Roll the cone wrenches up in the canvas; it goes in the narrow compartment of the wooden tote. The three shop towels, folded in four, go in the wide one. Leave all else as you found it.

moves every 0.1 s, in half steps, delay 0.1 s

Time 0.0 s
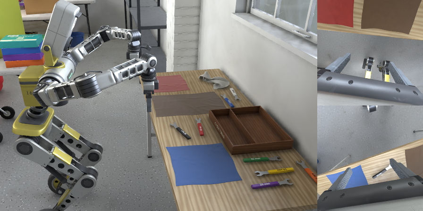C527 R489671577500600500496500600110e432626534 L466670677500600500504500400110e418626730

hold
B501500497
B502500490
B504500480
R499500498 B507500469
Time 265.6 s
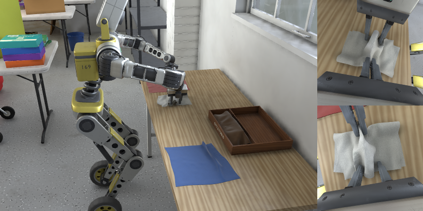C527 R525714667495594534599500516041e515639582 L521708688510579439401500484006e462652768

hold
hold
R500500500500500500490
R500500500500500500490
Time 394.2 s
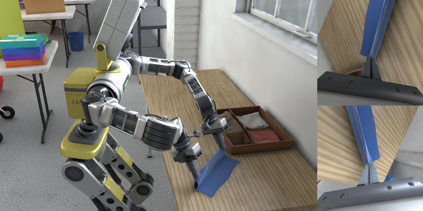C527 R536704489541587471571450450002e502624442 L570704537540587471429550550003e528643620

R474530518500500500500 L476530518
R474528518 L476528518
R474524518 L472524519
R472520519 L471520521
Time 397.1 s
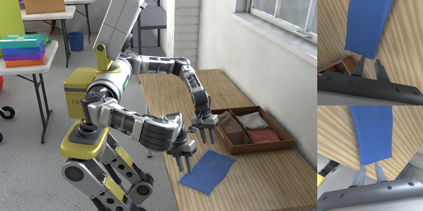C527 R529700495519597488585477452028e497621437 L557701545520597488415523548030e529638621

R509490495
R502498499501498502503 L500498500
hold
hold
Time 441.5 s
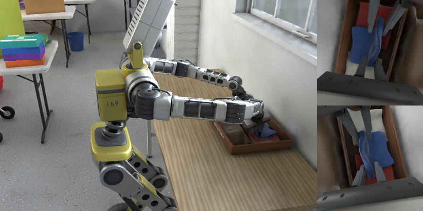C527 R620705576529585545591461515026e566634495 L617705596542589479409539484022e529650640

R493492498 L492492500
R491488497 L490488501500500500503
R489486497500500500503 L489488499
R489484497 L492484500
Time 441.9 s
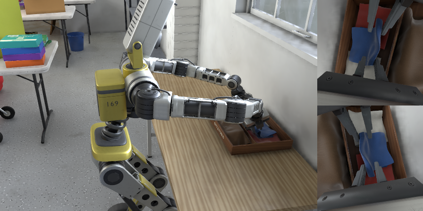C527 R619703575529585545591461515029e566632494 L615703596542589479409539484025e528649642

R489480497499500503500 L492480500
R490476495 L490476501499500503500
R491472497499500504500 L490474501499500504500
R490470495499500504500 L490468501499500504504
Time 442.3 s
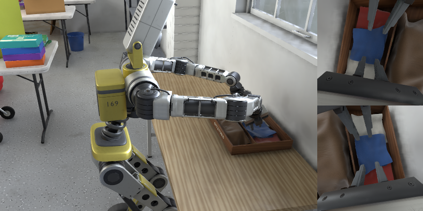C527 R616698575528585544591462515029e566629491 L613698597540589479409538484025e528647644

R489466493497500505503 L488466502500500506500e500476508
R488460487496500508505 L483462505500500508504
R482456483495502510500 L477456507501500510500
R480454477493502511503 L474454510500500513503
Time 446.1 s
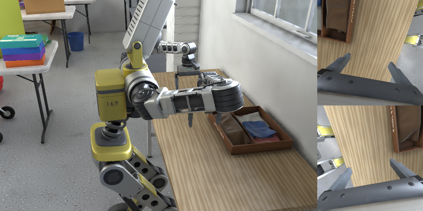C527 R549674539499599510599500517110e552603463 L539674626502599486401500483110e483631679

hold
hold
hold
hold
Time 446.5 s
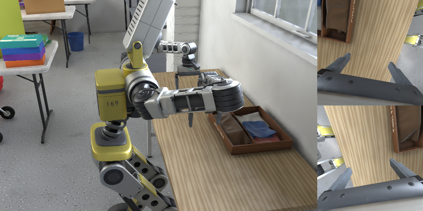C527 R549674539498599510599500517110e553603463 L539674626502599486401500483110e483631679

hold
hold
hold
hold
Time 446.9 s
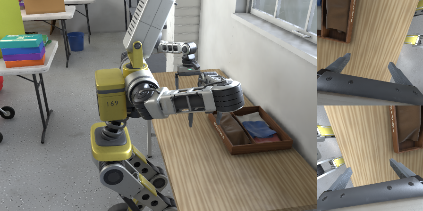C527 R549674539498599510599500517110e553603463 L539674626502599486401500483110e483631679

done
